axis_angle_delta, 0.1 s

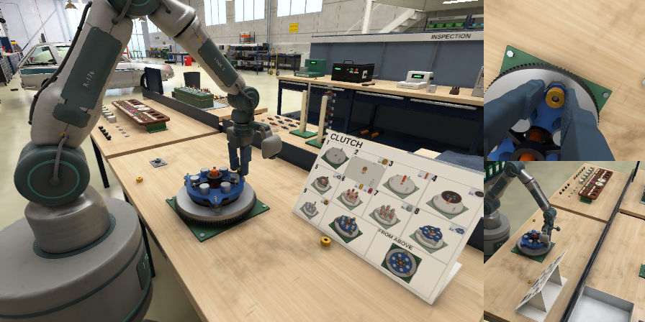R 509 138 102, 0 0 -100, 43 -90 0, 30. Base. Camera 269 -588 494, 28 86 -42, 95 -31 -1

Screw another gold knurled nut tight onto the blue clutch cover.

position: 0.0 -0.1 1.0
base: 0.0 0.0 0.0
